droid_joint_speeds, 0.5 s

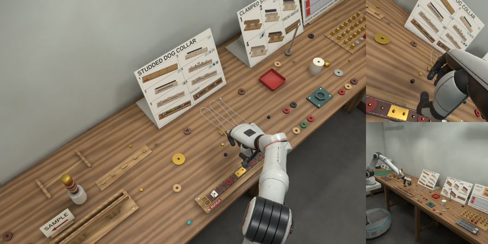R joints 64 29 100 44 43 -104, 450 -504 74, 4 -2 -100, 98 -20 5, 21, tips 24 36 155, 24 96 157, 9 61 105, -14 57 94, -30 55 85. Torso joints 513. Base. Camera 113 120 1361, 39 -36 -85, -68 -73 0

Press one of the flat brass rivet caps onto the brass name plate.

[-0.50, -0.07, 0.04, -0.18, -0.71, 1.32, 0.84, 0.000, 0.000, 0.000, 0.000, 0.000, 0.000, 0.000, 0.000, 0.000, 0.000, 0.000, 0.000, 0.000, 0.000, 0.000, 0.000, 0.000, 0.000, 0.000]
